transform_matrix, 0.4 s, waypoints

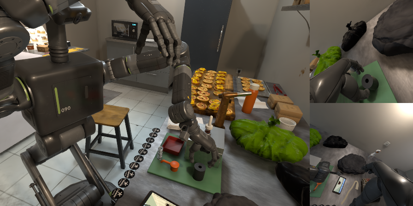R 435 45 501, 0 0 -100, 100 0 0, 96, tips 15 -12 123, 21 106 124, 4 106 125, -13 107 122, -28 104 102. L 557 220 88, 0 0 -100, -88 -47 0, 52, tips 15 -13 124, 24 -79 126, 7 -80 125, -10 -41 61, -22 -40 55. Base. Camera 716 -326 606, -53 71 -46, 78 62 7
right matrix: 0.000 1.000 -0.003 0.435 1.000 0.000 0.000 0.045 0.000 -0.003 -1.000 0.501; gripper: 0.096; thumb: 0.015 -0.012 0.123; index: 0.021 0.106 0.124; middle: 0.004 0.106 0.125; ring: -0.013 0.107 0.122; little: -0.028 0.104 0.102
left matrix: 0.468 -0.884 0.000 0.557 -0.884 -0.468 -0.003 0.220 0.003 0.001 -1.000 0.088; gripper: 0.052; thumb: 0.015 -0.013 0.124; index: 0.024 -0.079 0.126; middle: 0.007 -0.080 0.125; ring: -0.010 -0.041 0.061; little: -0.022 -0.040 0.055
base: 0.000 0.000 0.000

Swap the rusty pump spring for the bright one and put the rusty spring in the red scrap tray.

right matrix: 0.000 1.000 -0.001 0.435 1.000 0.000 0.000 0.046 0.000 -0.001 -1.000 0.501
left matrix: 0.394 -0.919 -0.005 0.530 -0.919 -0.394 -0.002 0.306 0.000 0.006 -1.000 0.206; gripper: 0.051; thumb: 0.015 -0.014 0.124; index: 0.024 -0.080 0.126; ring: -0.010 -0.041 0.065; little: -0.021 -0.039 0.059
